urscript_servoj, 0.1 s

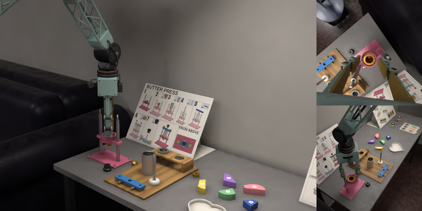R joints -6 52 92 0 36 51, 879 94 926, 0 0 -100, 71 70 0, 74. Torso joints 223. Camera -228 -1145 1539, 72 62 -29, 66 -75 1
servoj([-0.1097, 0.9072, 1.6002, 0.0045, 0.6351, 0.8968])
rq_move(148)
set_torso([0.223])

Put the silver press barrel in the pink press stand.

servoj([-0.1097, 0.9023, 1.6004, 0.0045, 0.6397, 0.8968])
